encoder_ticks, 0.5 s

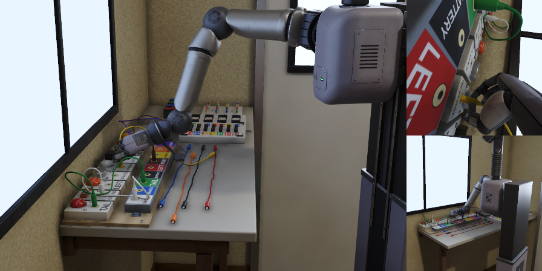R joints 99 35 23 92 -16 47 -83, 595 -247 41, 56 -50 -66, 75 64 16, 0, tips 12 30 90, 15 48 93, 5 37 53, -8 36 47. Torso joints 828. Base. Camera 586 1248 543, -14 -95 -28, -99 15 0
3172,2447,2311,3092,1866,2585,1106,0,12,30,90,15,48,93,5,37,53,-8,36,47,828,0,0,2048

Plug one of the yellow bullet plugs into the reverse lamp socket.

3192,2437,2305,3100,1913,2564,1065,0,19,54,72,21,24,73,5,37,53,-8,35,48,826,0,0,2048
